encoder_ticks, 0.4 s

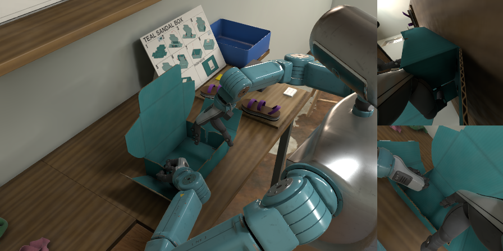R joints 82 19 -77 107 60 -92 67, 436 -10 114, -25 -5 -97, 93 28 -26, 96, tips 15 -11 123, 21 102 125, 4 105 126. L joints 47 48 -74 121 -10 -48 -3, 520 144 45, 86 26 -44, -27 96 4, 0, tips 17 -38 105, 19 -51 108, 7 -45 62. Torso joints 340. Base. Camera -76 663 853, 53 -58 -62, -74 -67 -1
2981,2269,1175,3270,2730,997,2807,96,15,-11,123,21,102,125,4,105,126,2584,2593,1211,3420,1934,1504,2014,0,17,-38,105,19,-51,108,7,-45,62,340,0,0,2048

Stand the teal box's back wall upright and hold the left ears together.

2961,2451,1264,3257,2915,1246,2249,96,15,-12,123,21,106,124,4,106,125,2573,2591,1211,3415,1906,1506,2019,0,20,-58,91,24,-32,92,7,-45,63,339,0,0,2048
